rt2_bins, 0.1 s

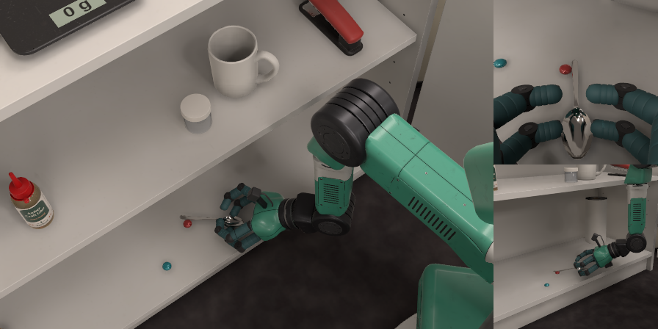R 302 552 126, 5 88 -47, 100 -5 1, 19, tips 18 -18 129, 18 16 129, -18 21 130, -18 -20 130. Camera -289 336 1359, 50 13 -85, 17 -98 -5

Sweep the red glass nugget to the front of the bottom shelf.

0 116 129 128 128 128 129 217 128 128 128 128 128 128 128 128 128 128 128 128
